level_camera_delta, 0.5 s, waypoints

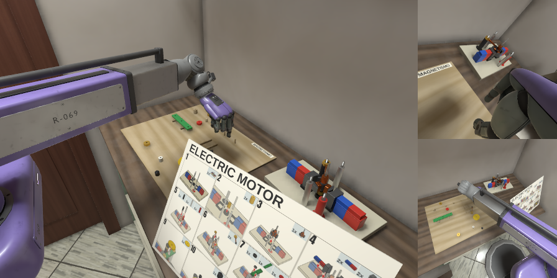R 33 448 694, 0 100 0, 79 0 -62, 16, tips 15 23 122, 15 72 123, 6 36 87, -9 32 78, -19 32 70. Base. Camera 584, -2 57 82, 100 3 0

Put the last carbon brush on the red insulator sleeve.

R407557538500527500499t500500500i500500501m500500500r500500500l500500500 B500500500
